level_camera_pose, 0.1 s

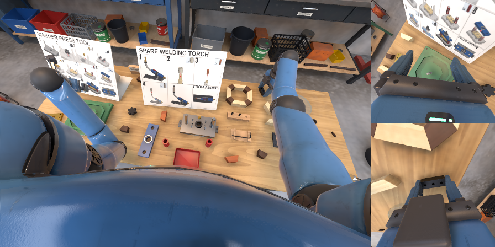R 472 664 544, 0 100 0, -18 0 98, 58. L -515 496 419, -40 77 50, 92 32 24, 94. Base. Camera 683, 0 90 44, 100 0 0
R618666386500600500482500598058 L371624355460577550592532524094 B500500500

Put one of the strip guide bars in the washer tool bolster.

R618666386500600500482500598048
